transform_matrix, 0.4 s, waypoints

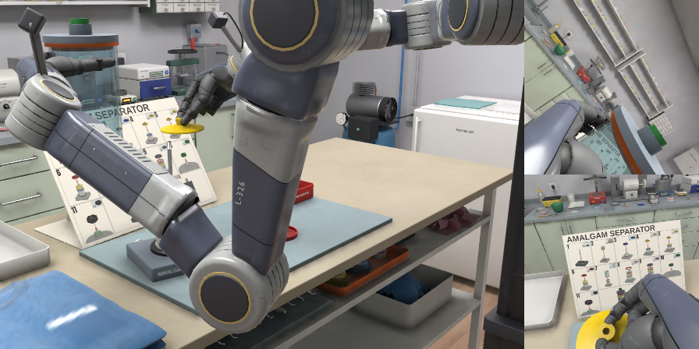R 608 -71 299, 25 59 -77, 92 -39 0, 8, tips 15 30 124, 16 60 125, 6 45 63, -10 43 56, -22 42 51. L 559 174 426, 34 -93 12, -94 -34 0, 94, tips 15 7 125, 20 -101 125, 4 -102 126, -13 -102 122, -28 -103 103. Base. Camera -280 663 515, 65 -70 -28, -73 -68 0
right matrix: 0.299 0.922 0.248 0.608 0.707 -0.388 0.591 -0.071 0.641 -0.001 -0.768 0.299; gripper: 0.008; thumb: 0.015 0.030 0.124; index: 0.016 0.060 0.125; middle: 0.006 0.045 0.063; ring: -0.010 0.043 0.056; little: -0.022 0.042 0.051
left matrix: -0.041 -0.939 0.342 0.559 0.108 -0.344 -0.933 0.174 0.993 -0.001 0.116 0.426; gripper: 0.094; thumb: 0.015 0.007 0.125; index: 0.020 -0.101 0.125; middle: 0.004 -0.102 0.126; ring: -0.013 -0.102 0.122; little: -0.028 -0.103 0.103
base: 0.000 0.000 0.000

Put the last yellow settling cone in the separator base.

right matrix: 0.314 0.912 0.263 0.604 0.697 -0.410 0.588 -0.036 0.644 -0.001 -0.765 0.295; gripper: 0.000; thumb: 0.016 0.037 0.122; index: 0.017 0.053 0.123; middle: 0.006 0.044 0.064; ring: -0.010 0.043 0.057; little: -0.021 0.041 0.051
left matrix: -0.042 -0.939 0.342 0.559 0.110 -0.344 -0.933 0.174 0.993 -0.002 0.117 0.427; gripper: 0.079; thumb: 0.016 -0.031 0.126; index: 0.021 -0.084 0.129; middle: 0.004 -0.090 0.127; ring: -0.012 -0.096 0.123; little: -0.028 -0.104 0.103
